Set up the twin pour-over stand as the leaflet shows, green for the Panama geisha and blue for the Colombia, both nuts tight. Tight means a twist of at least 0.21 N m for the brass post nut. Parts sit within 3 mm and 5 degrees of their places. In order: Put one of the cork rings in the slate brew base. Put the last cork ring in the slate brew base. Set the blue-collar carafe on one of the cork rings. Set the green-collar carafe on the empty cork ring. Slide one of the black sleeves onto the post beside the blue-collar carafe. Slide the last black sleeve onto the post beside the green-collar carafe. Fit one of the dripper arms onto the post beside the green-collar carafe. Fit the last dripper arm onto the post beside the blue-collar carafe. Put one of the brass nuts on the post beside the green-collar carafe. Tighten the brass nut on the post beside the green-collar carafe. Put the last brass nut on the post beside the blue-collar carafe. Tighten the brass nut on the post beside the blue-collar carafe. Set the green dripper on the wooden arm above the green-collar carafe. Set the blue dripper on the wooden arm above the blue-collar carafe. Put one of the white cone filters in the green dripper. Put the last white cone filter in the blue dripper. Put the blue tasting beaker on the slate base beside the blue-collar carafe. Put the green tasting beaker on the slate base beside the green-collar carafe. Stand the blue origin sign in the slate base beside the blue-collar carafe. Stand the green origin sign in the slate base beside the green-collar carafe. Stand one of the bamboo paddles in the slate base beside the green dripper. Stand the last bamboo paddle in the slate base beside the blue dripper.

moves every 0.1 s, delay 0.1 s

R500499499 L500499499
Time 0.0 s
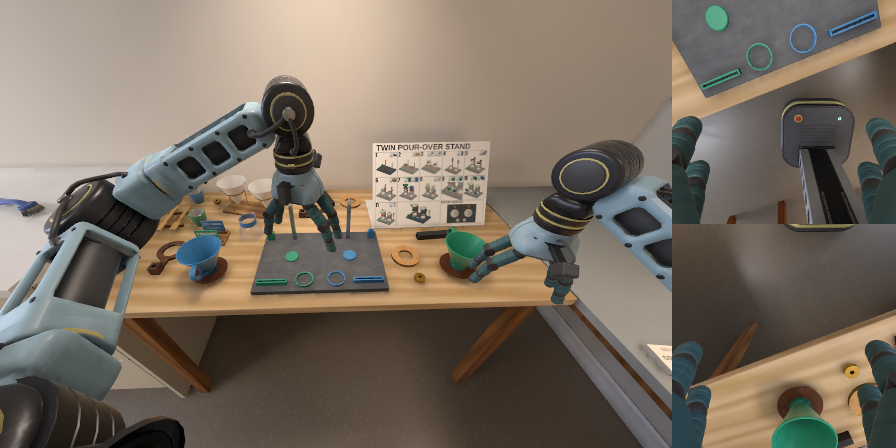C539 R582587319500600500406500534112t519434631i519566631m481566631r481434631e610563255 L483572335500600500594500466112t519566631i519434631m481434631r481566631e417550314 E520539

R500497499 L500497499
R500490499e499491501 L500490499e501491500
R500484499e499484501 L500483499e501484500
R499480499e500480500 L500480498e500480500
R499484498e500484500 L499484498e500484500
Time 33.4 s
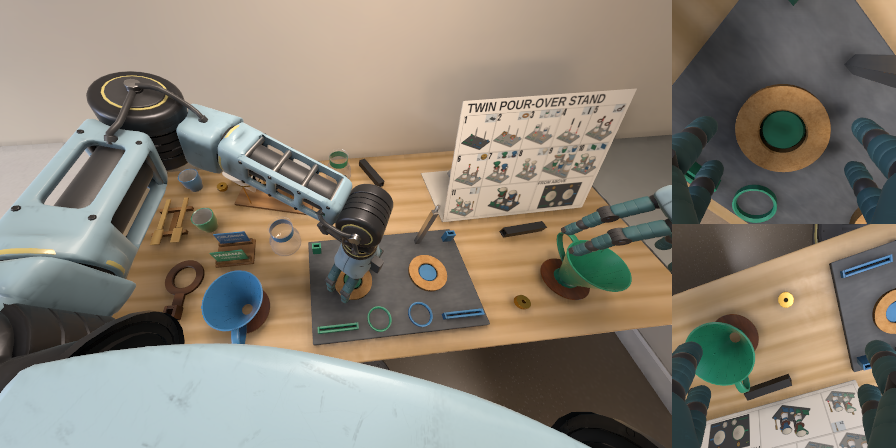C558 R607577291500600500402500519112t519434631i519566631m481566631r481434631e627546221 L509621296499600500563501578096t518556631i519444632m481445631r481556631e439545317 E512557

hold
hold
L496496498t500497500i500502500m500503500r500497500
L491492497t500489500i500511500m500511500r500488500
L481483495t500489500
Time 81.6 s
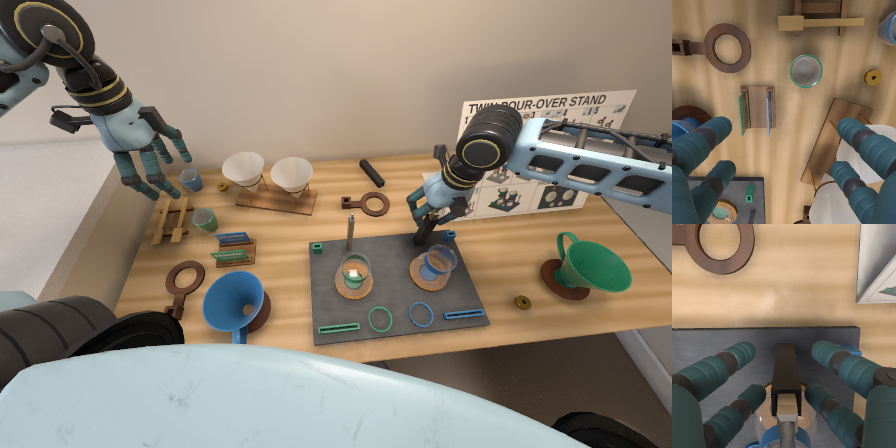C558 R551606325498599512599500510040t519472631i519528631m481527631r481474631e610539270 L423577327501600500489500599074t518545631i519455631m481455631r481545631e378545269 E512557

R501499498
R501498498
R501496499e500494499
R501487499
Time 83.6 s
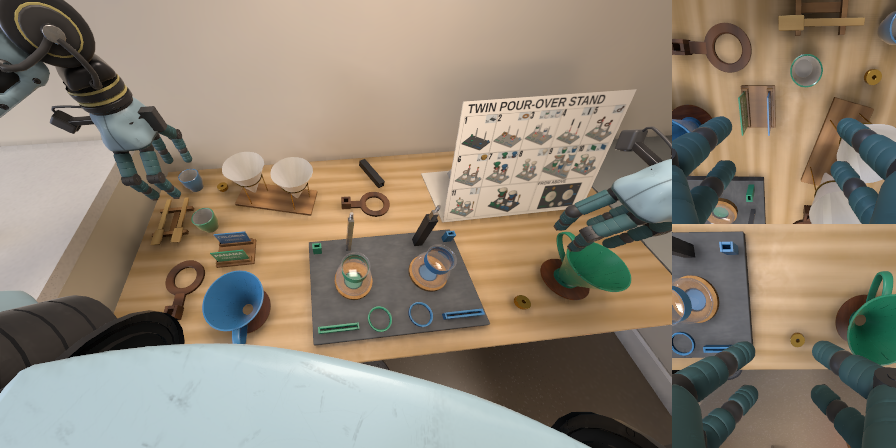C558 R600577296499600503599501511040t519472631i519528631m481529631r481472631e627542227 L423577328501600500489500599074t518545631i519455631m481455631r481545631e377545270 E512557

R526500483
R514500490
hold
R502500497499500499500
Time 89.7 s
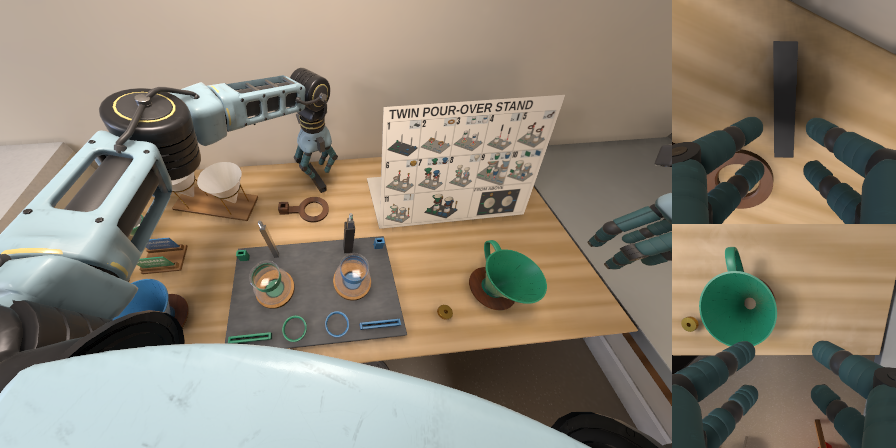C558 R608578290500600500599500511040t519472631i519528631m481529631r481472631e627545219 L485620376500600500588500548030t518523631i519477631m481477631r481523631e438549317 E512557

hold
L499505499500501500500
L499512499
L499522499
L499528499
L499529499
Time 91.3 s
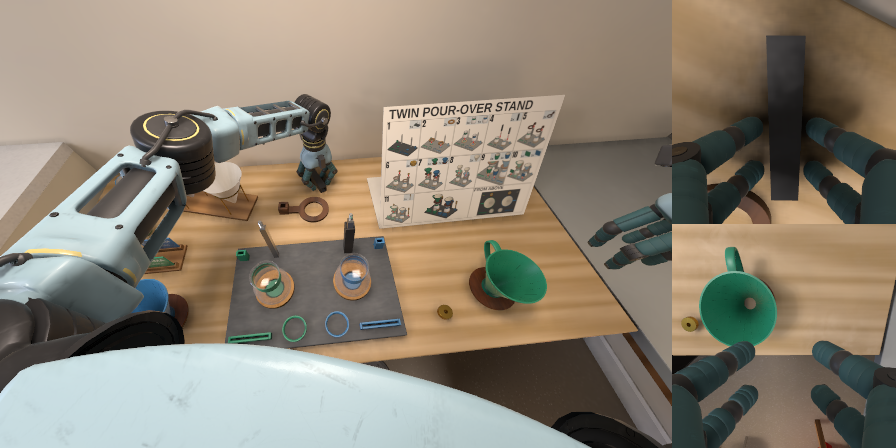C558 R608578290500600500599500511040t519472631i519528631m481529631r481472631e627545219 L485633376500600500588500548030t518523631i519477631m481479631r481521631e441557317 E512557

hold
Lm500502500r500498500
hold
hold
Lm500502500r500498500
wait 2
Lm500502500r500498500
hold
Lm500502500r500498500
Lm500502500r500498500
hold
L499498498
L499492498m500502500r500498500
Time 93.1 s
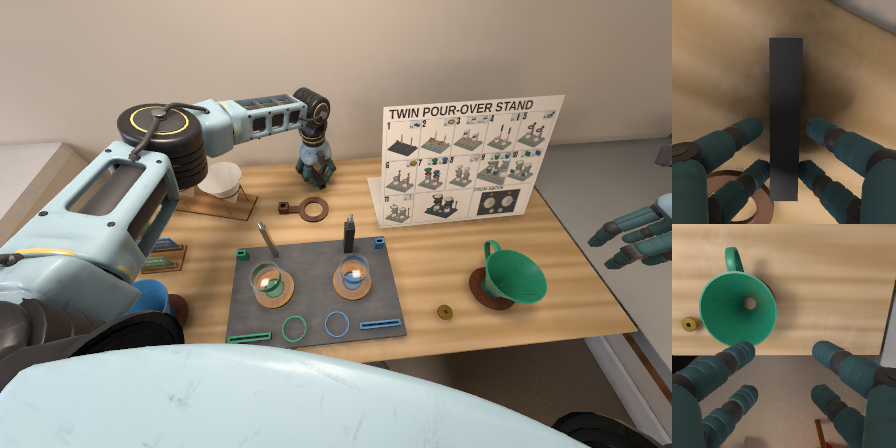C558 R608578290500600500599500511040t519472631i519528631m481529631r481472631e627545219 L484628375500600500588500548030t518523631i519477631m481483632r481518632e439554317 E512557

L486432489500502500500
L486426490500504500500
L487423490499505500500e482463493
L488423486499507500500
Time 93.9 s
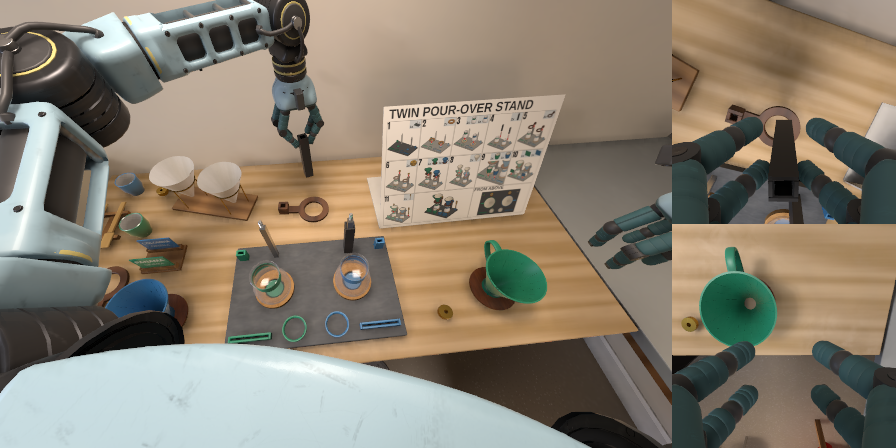C558 R608577290500600500599500511040t519472631i519528631m481529631r481472631e627545219 L478584367500600501593499537030t518523631i519477631m481483632r481517632e424533313 E512557

L483443450499511500500
L480455441499511501500
L478466434499511501500
L476478429499510501500e457496472
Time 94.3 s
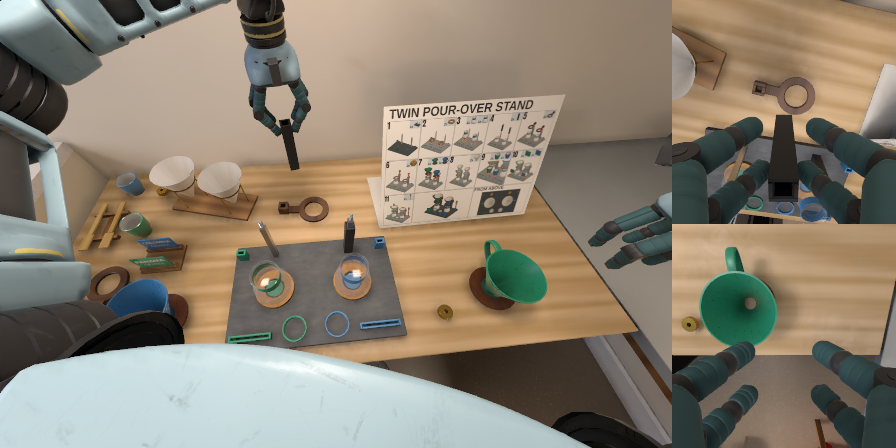C558 R608577290500600500599500511040t519472631i519528631m481529631r481472631e627545219 L473567352500600502596499527030t518523631i519477631m481483632r481517632e414526307 E512557

L475487427499510500500e458500470
L475494429498510500500e461503470
L477498434498509500500
L481501446498507501500
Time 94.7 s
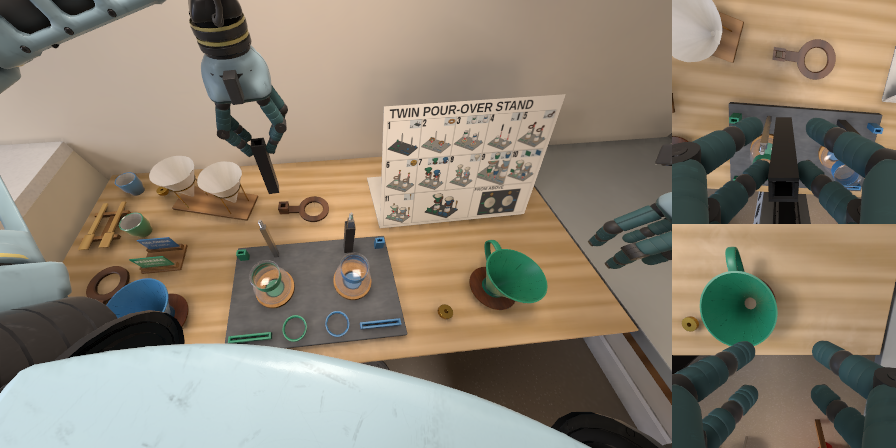C558 R608577290500600500599500511040t519472631i519528631m481529631r481472631e627545219 L466562331501600502599499516030t518523631i519477631m481483632r481517632e400525298 E512557

L486504459498505501500
L491505474
L495505485498502500500
L498504492
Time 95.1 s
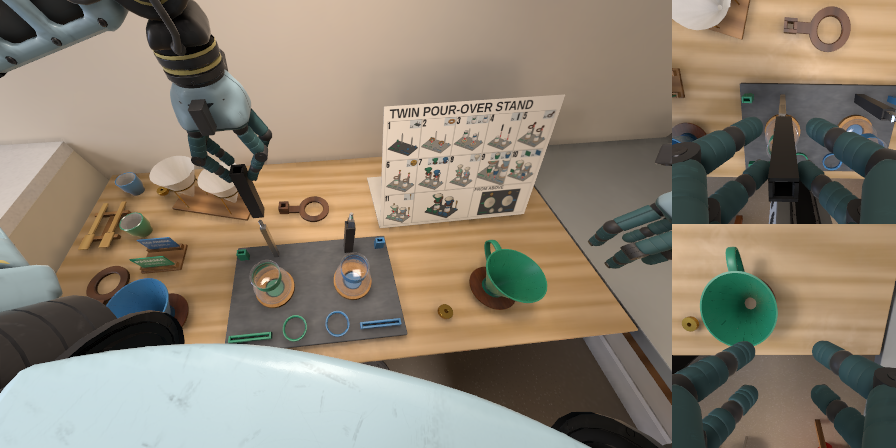C558 R608577290500600500599500511040t519472631i519528631m481529631r481472631e627545220 L462564318500600502599500511030t518523631i519477631m481483632r481517632e393528292 E512557

L499502496
hold
hold
hold
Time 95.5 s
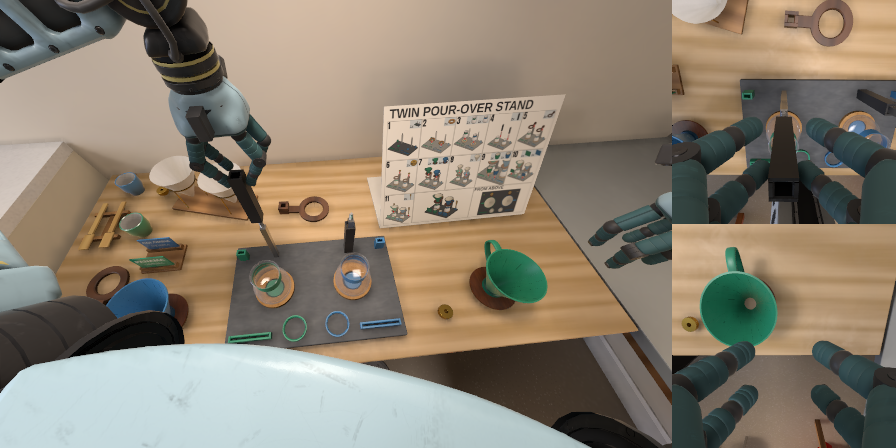C558 R608577290500600500599500511040t519472631i519528631m481529631r481472631e627545219 L462564317500600500599500510030t518523631i519477631m481483632r481517632e392529291 E512557

hold
L499500500
L499501500
L499503500
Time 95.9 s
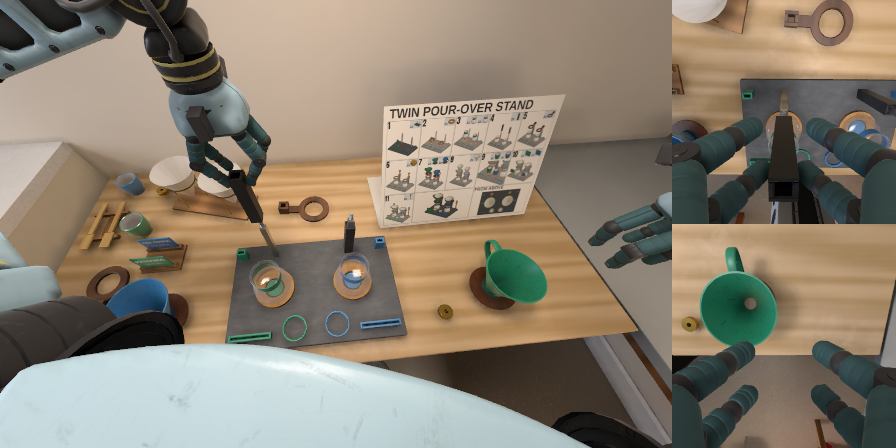C558 R608577290500600500599500511040t519472631i519528631m481529631r481472631e627545219 L462564317500600500599500510030t518523631i519477631m481483632r481517632e392529291 E512557

L499506499
L499509499
L499511499
L499514499
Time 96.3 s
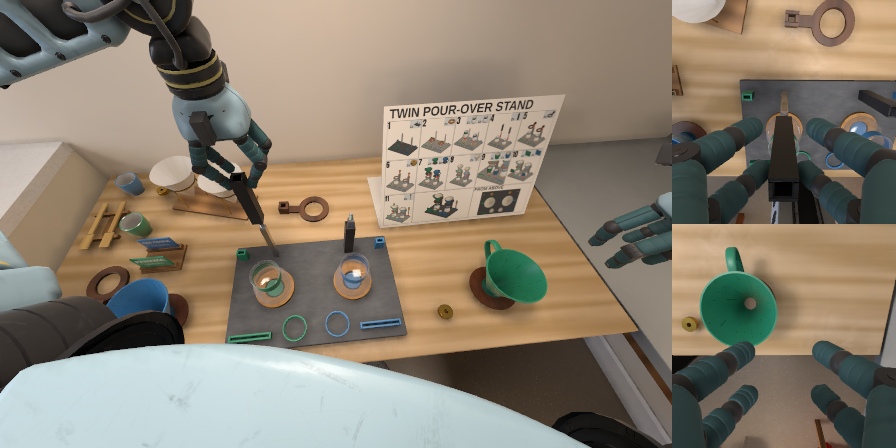C558 R608577290500600500599500511040t519472631i519528631m481529631r481472631e627545219 L462567317500600500599500510030t518523631i519477631m481483632r481517632e392530291 E512557

L499519499
L499525499
L500533499
L500541499
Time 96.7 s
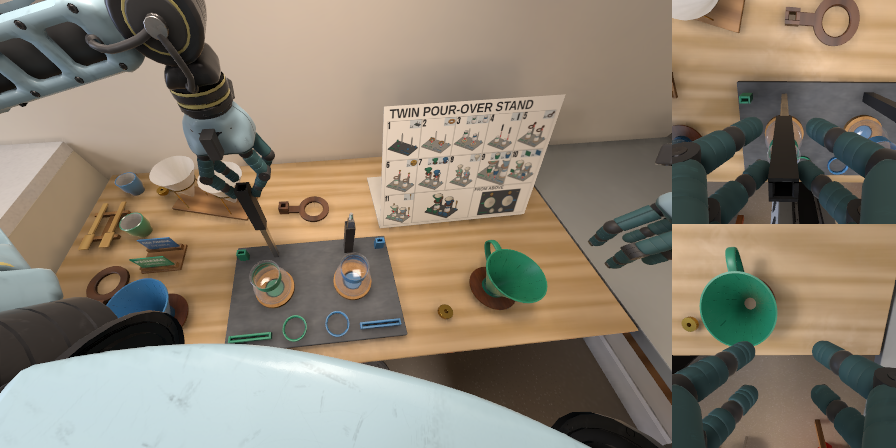C558 R608577290500600500599500511040t519472631i519528631m481529631r481472631e627545219 L462574317500600500599500510030t518523631i519477631m481483632r481517632e391532291 E512557

L500548499
L499552498e497514500
L499554498
L499553498
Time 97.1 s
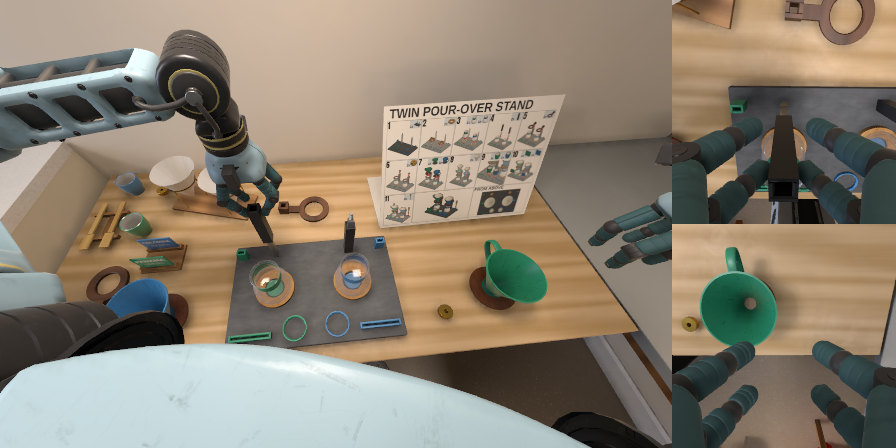C558 R608577290500600500599500511040t519472631i519528631m481529631r481472631e627545219 L462588317500600500599500510030t518523631i519477631m481483632r481517632e390536291 E512557

L499547498
L499540498
L499530498
L499521498
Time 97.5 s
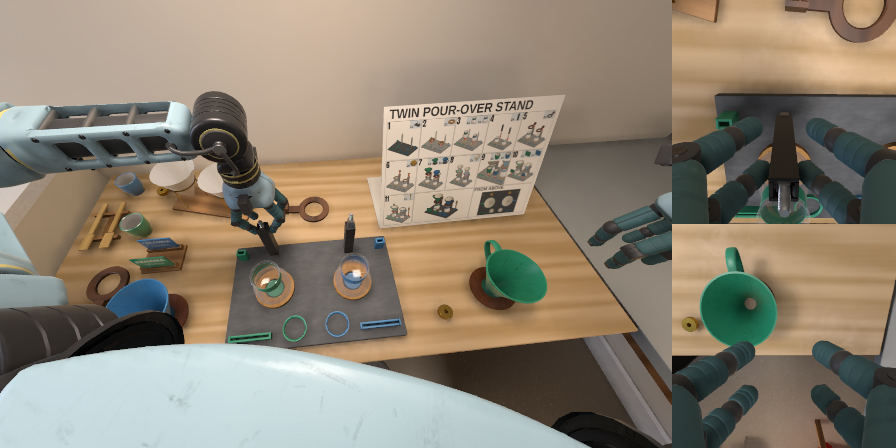C558 R608577290500600500599500511040t519472631i519528631m481529631r481472631e627545219 L462602317500600500599500510030t518523631i519477631m481483632r481517632e390540292 E512557

L499513499
L499508499r500497499
L499504499m500503499
Lm500504499
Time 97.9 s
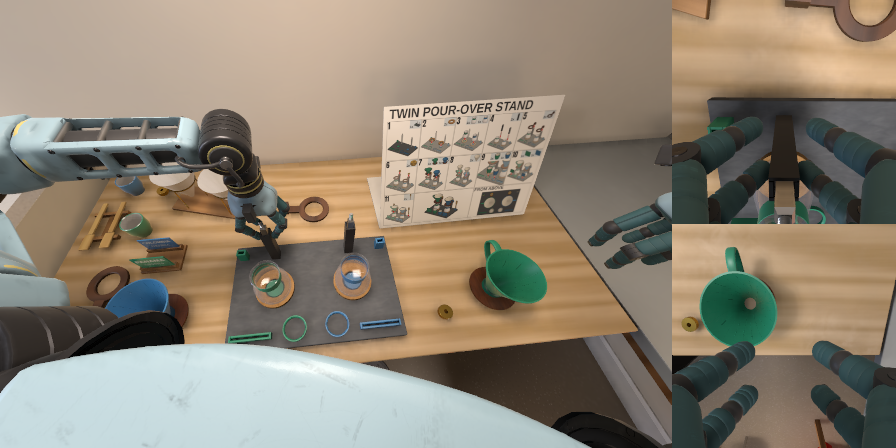C558 R608577290500600500599500511040t519472631i519528631m481529631r481472631e627545219 L462607317500600500599500510030t518523631i519477631m481483631r481517632e390542292 E512557

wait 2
Lm500502500r500498500
Lm500499500r500499500
Lt500502500i500498500m500497500r500502500
Lt500505500i500495500m500495500r500504500
Lt500506500i500494500m500489499r500512499
Lt500503500i500496500m500490500r500510499
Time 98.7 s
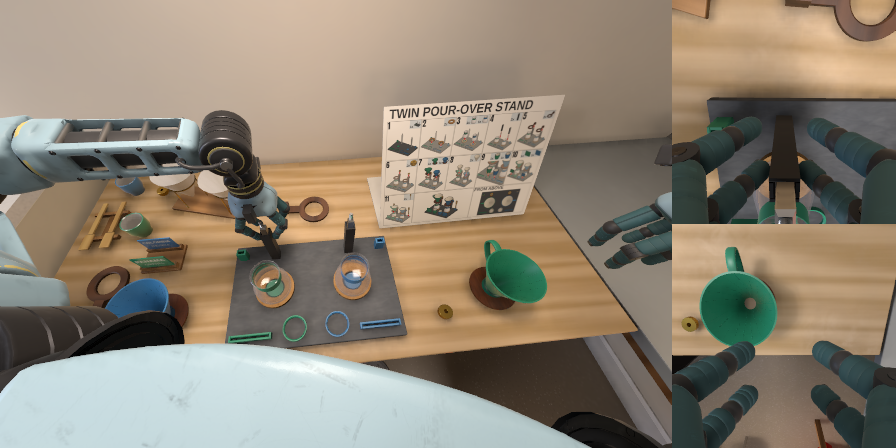C558 R608577290500600500599500511040t519472631i519528631m481529631r481472631e627545219 L462607317500600500599500510033t518525631i519476631m481481631r481519632e390542292 E512557

Lm500493500
Lm500497500r500502500
hold
L500498499
L500493499
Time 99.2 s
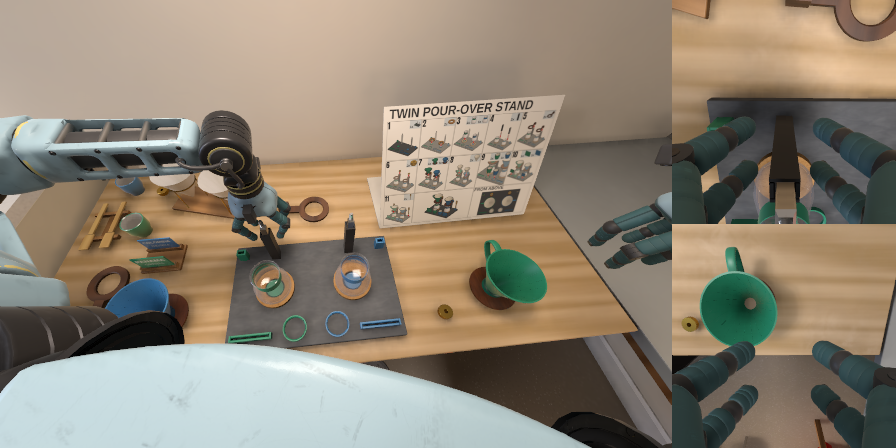C558 R608577290500600500599500511040t519472631i519528631m481529631r481472631e627545219 L462607317500600500599500510040t518528631i519472631m481472631r481528631e390542292 E512557

L500485499
L499474499
L499464500
L499456499
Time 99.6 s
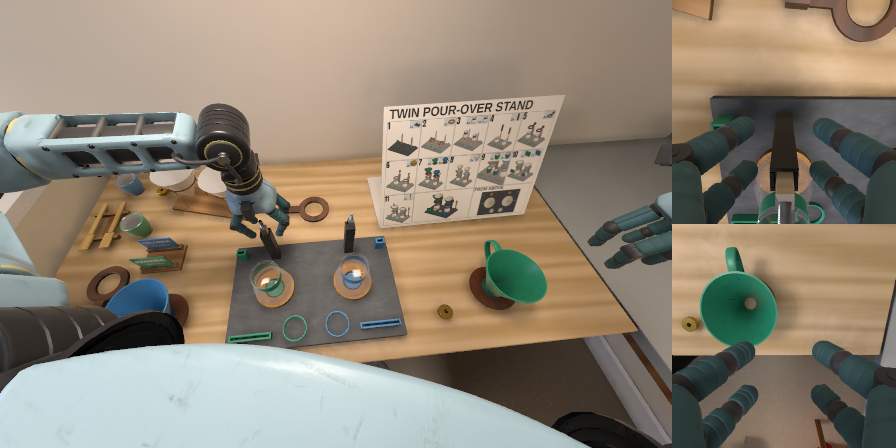C558 R608577290500600500599500511040t519472631i519528631m481529631r481472631e627545219 L462602317500600500599500510040t518528631i519472631m481472631r481528631e389541291 E512557

L500452499e502482498
L500455499
L500463499
L499475499
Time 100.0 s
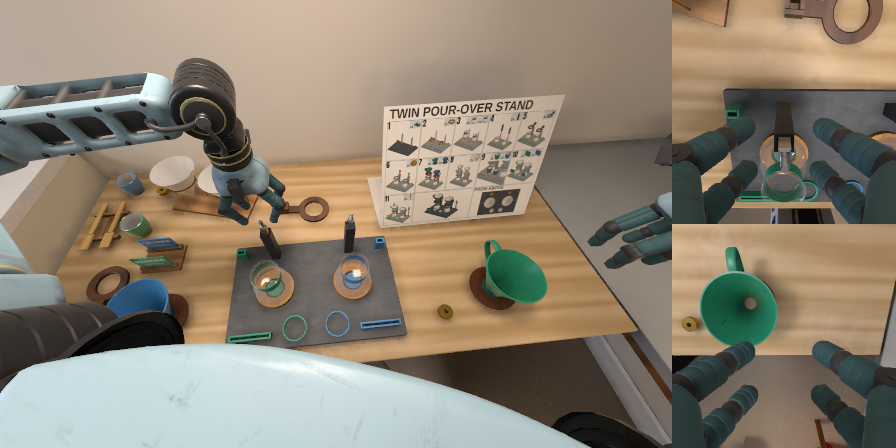C558 R608577290500600500599500511040t519472631i519528631m481529631r481472631e627545219 L462590317500600501599499510040t518528631i519472631m481472631r481528631e389537291 E512557

L499486499
hold
hold
hold
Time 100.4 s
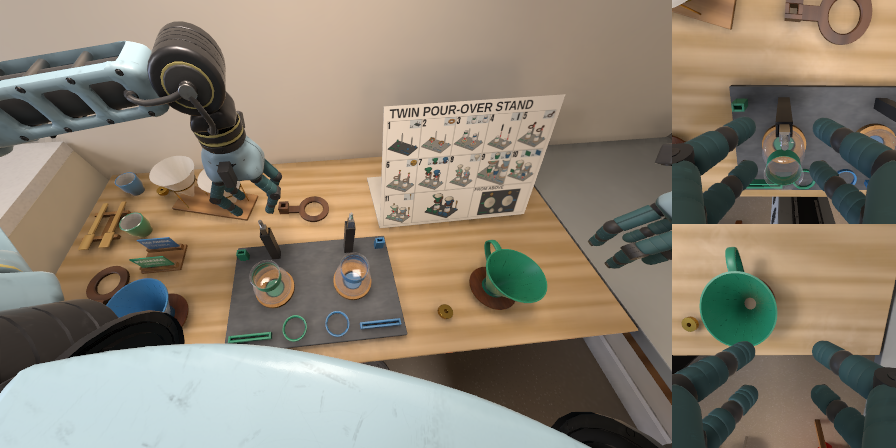C558 R608577290500600500599500511040t519472631i519528631m481529631r481472631e627545220 L462584317500600500599500510040t518528631i519472631m481472631r481528631e390535291 E512557

hold
L500500504t500501500i500499500m500499500r500501500
L500500511
L500501525500501500500
L500503539
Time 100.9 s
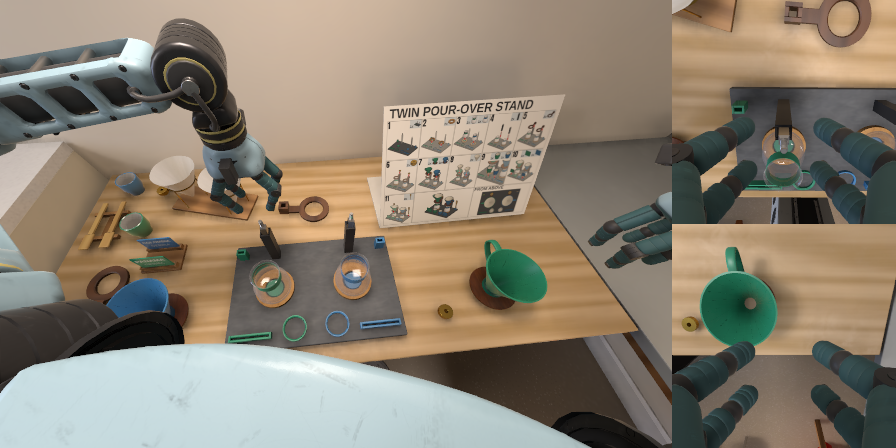C558 R608577290500600500599500511040t519472631i519528631m481529631r481472631e627545220 L462583319500600500599500510041t518529631i519472631m481471631r481528631e390535291 E512557

L500509554500502500500
L500516563500502500500
L499529564501503500500
L499542560e524508523
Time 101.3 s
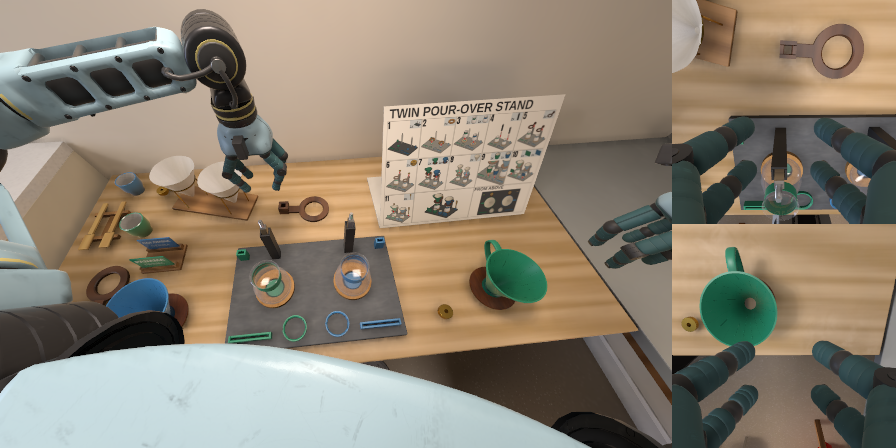C558 R608577290500600500599500511040t519472631i519528631m481529631r481472631e627545219 L462586335500600499600500508041t518529631i519471631m481471631r481529631e395535296 E512557

L499555550502503500500
L499562539502503500500
L498563528
L499557519502502500500
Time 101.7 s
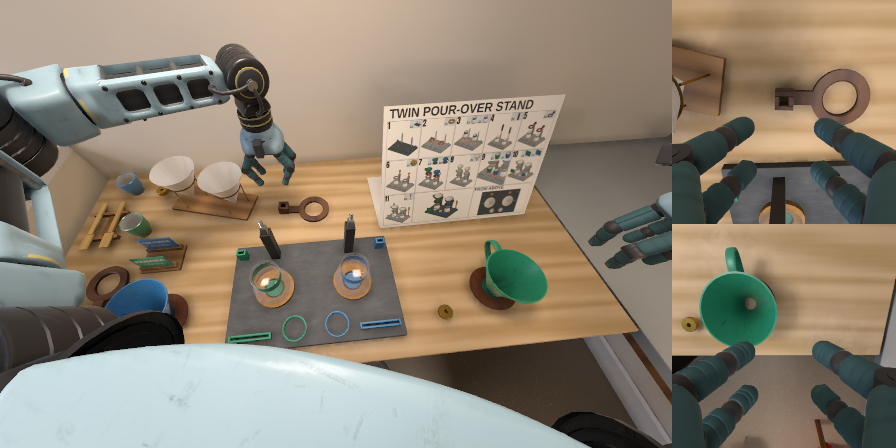C558 R608577290500600500599500511040t519472631i519528631m481529631r481472631e627545219 L462603351500600498600500505041t518529631i519471631m481471631r481529631e402538303 E512557

L499544511
L499530506
hold
L499508500
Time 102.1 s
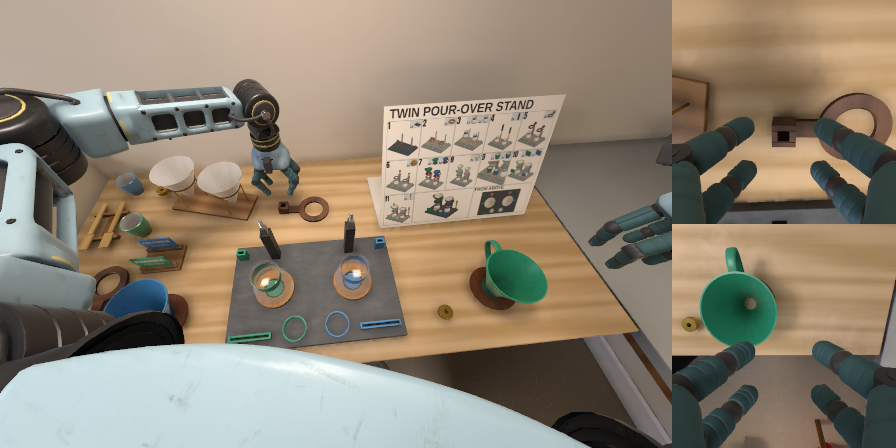C558 R608577290500600500599500511040t519472631i519528631m481529631r481472631e627545219 L462616355500600499600501504041t518529631i519471631m481471631r481529631e405544306 E512557

hold
hold
hold
hold
L499505499
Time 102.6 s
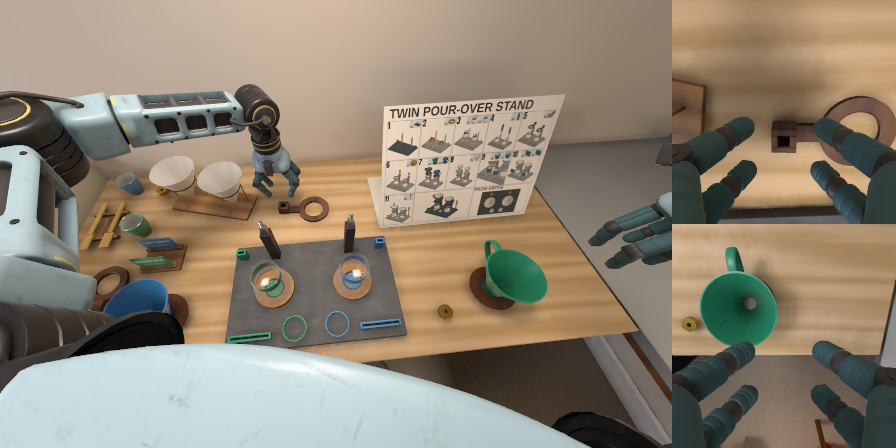C558 R608577290500600500599500511040t519472631i519528631m481529631r481472631e627545219 L462618355500600500600500504041t518529631i519471631m481471631r481529631e405545306 E512557

L499512499
L499521499
L500528499
L500529499
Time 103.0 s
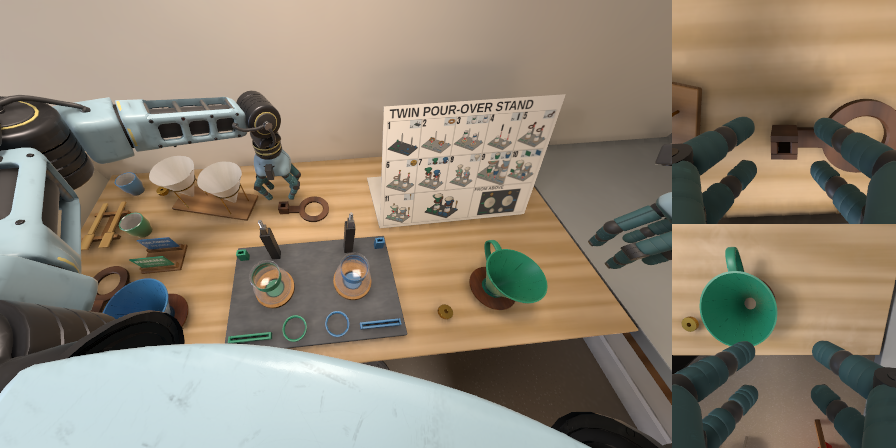C558 R608577290500600500599500511040t519472631i519528631m481529631r481472631e627545219 L461623355500600500600500504041t518529631i519471631m481471631r481529631e406547307 E512557

L500527499
L499520500
L499514499
hold
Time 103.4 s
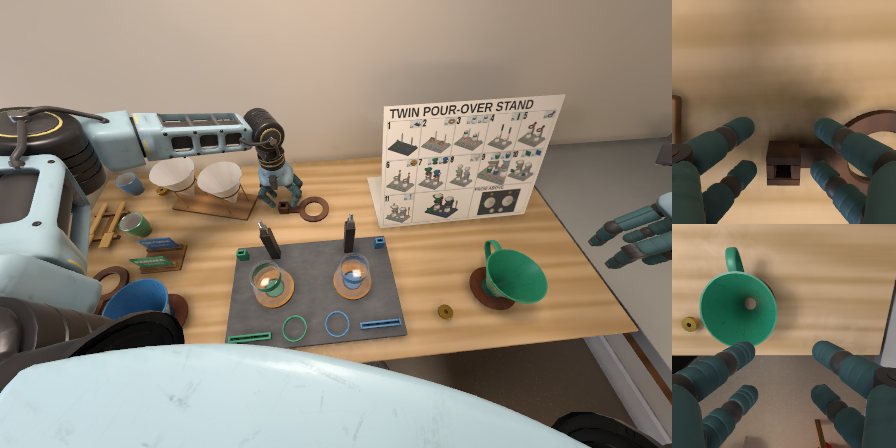C558 R608577290500600500599500511040t519472631i519528631m481529631r481472631e627545219 L462630355500600500600500504041t518529631i519471631m481471631r481529631e407549307 E512557

hold
L499501499
hold
hold
Lm500507501r500492501
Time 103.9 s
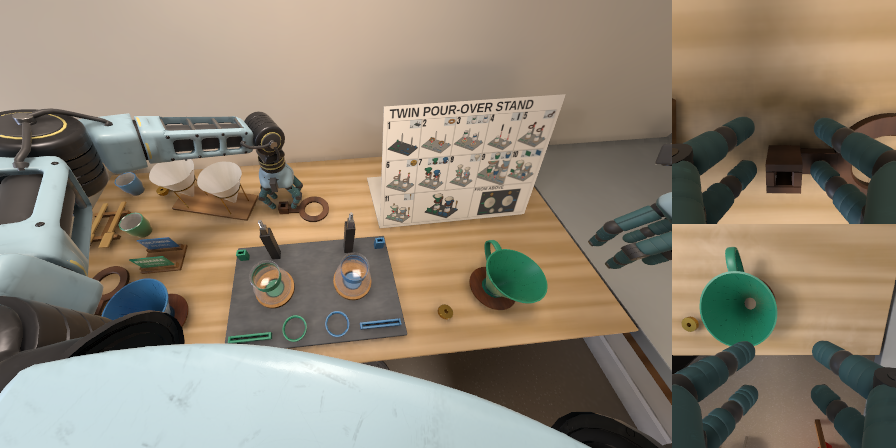C558 R608577290500600500599500511040t519472631i519528631m481529631r481472631e627545219 L461631355500600500600500504041t518529631i519471631m481471631r481529631e407550307 E512557

hold
Lm500508500r500492500
Lm500509499r500491499
Lm500509499r500492499
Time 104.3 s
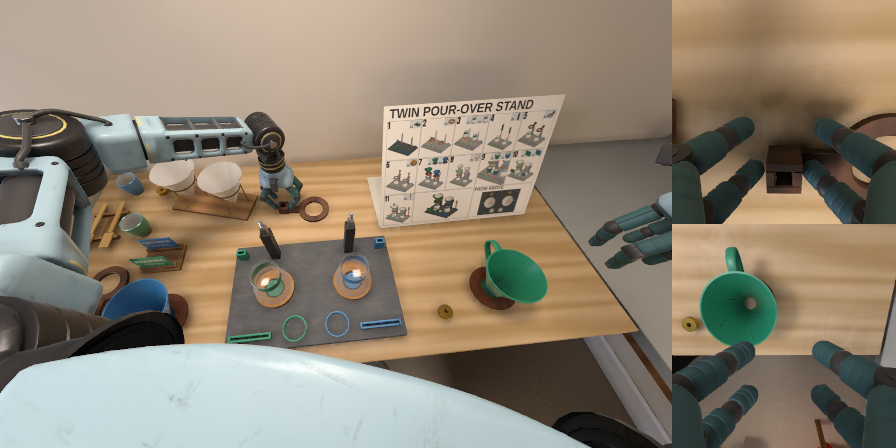C558 R608577290500600500599500511040t519472631i519528631m481529631r481472631e627545219 L461631355500600500600500504041t518529631i519471631m481478632r481521632e407550307 E512557

Lm500508499r500493499
Lm500509499r500491498
Lm500509499r500490498
hold
Lm500509498
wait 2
L500496499
L500489499500501499500
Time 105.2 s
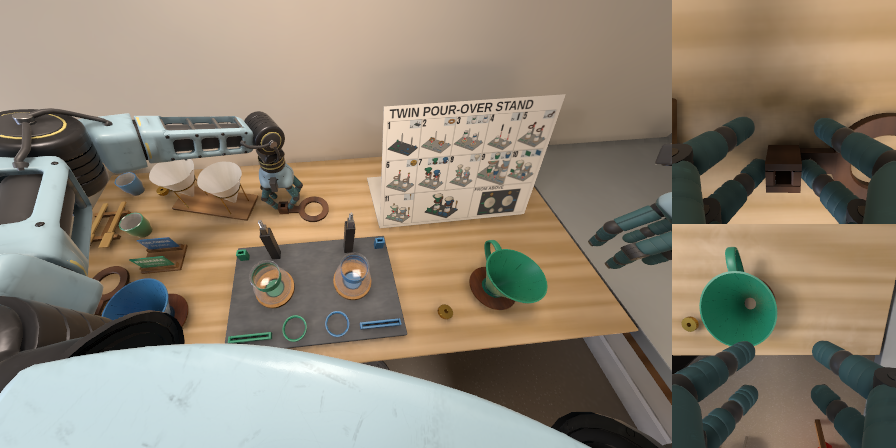C558 R608577290500600500599500511040t519472631i519528631m481529631r481472631e627545219 L461631355500600500600500504041t518529631i519471631m481481633r481519633e407550307 E512557

L500475499500504499500
L499461499500509499500
L500445499500518500500e495477496
L500434499500525500500
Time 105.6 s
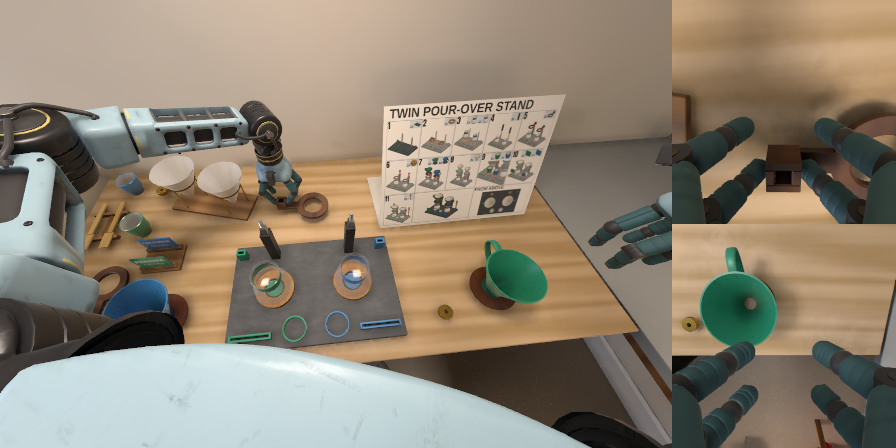C558 R608577290500600500599500511040t519472631i519528631m481529631r481472631e627545219 L462623355501600500600499499041t518529631i519471631m481481633r481519633e406548307 E512557

L500427499500532500500
L500423498500536500500
L500422495500538500500
L500423489499539500500
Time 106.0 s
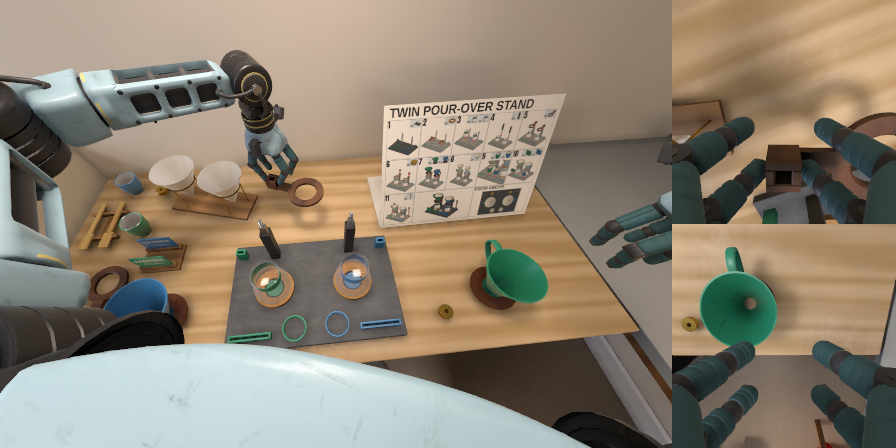C558 R608577290500600500599500511040t519472631i519528631m481529631r481472631e627545219 L462601355501600501594500466041t518529631i519471631m481481633r481519633e404540305 E512557

L502429478499539501500
L503437466499539501500
L506453451499539501500e488484487
L507468439499539500500e484488484
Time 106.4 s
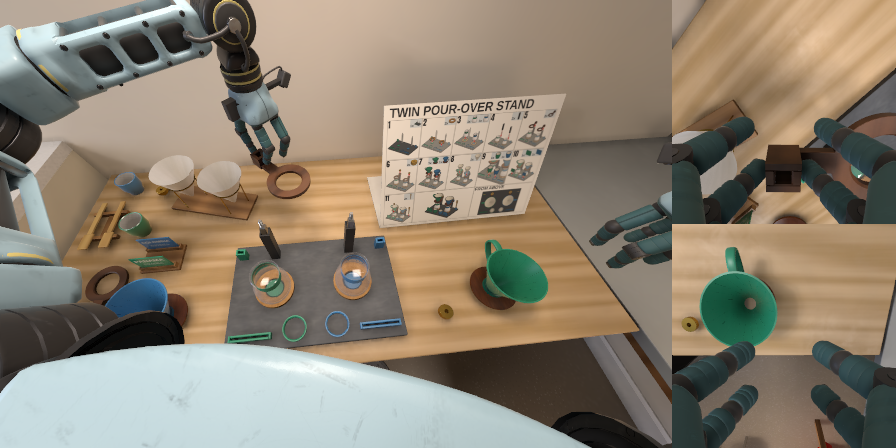C558 R608577290500600500599500511040t519472631i519528631m481529631r481472631e627545219 L463580348500600501573500431042t518529631i519471631m481481633r481519633e402534302 E512557

L508486430499539500500
L508500427499539500500
L507513431499536500500
L506521440499533500500
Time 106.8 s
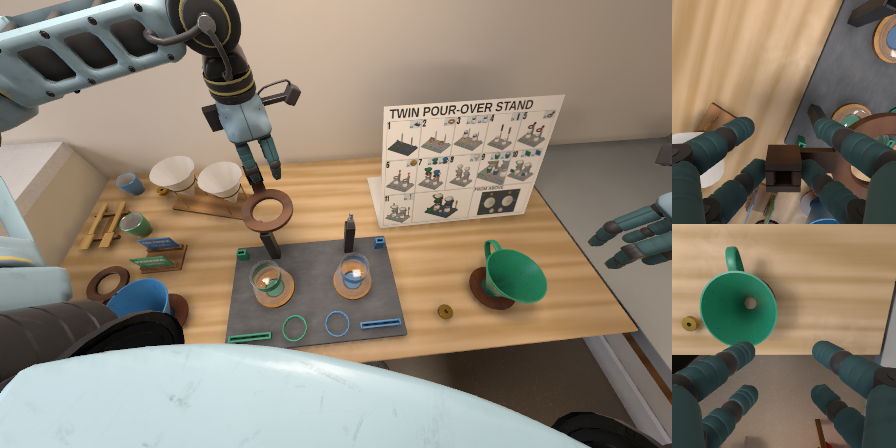C558 R608577290500600500599500511040t519472631i519528631m481529631r481472631e627545219 L465575328500600501539501408042t518529631i519471631m481481633r481519633e397532297 E512557

L504526455498525500500
L503526469498518500500
L501522482
L501516491499505500500
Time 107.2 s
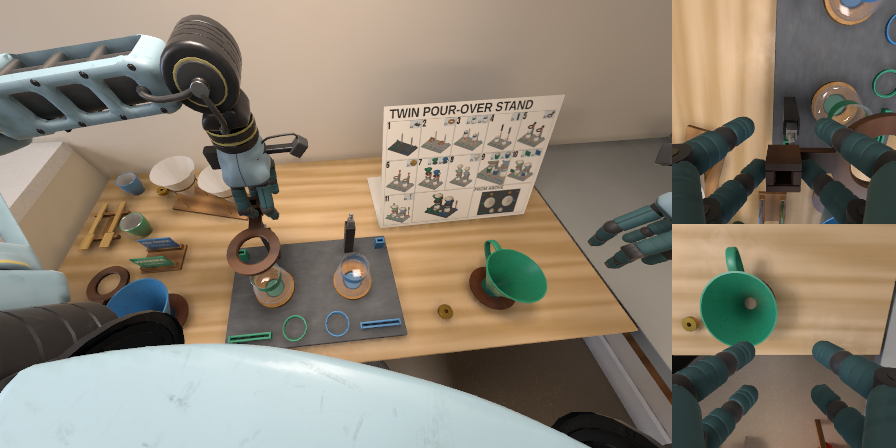C558 R608577290500600500599500511040t519472631i519528631m481529631r481472631e627545220 L467583315500600501513501401042t518529631i519471631m481481633r481519633e393535295 E512557

hold
L500504498
hold
hold
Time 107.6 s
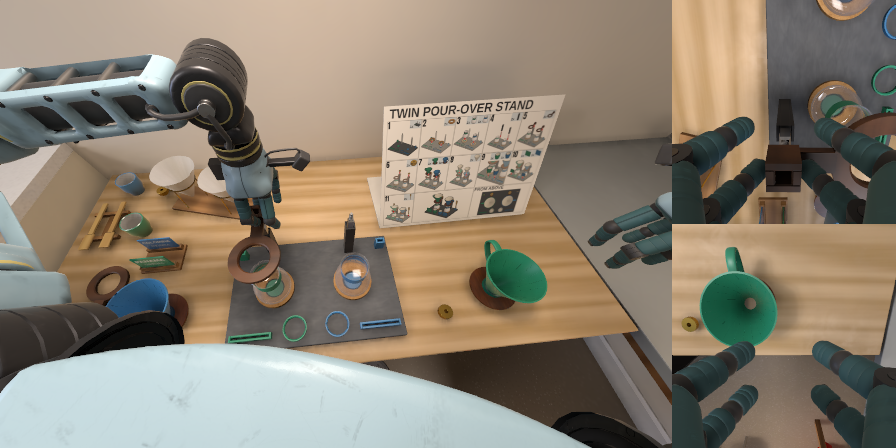C558 R608577290500600500599500511040t519472631i519528631m481529631r481472631e627545219 L467586313500600500510500401042t518529631i519471631m481481633r481519633e393536295 E512557

hold
L499500498499500500500
hold
L499501498
L499502499
L499505499
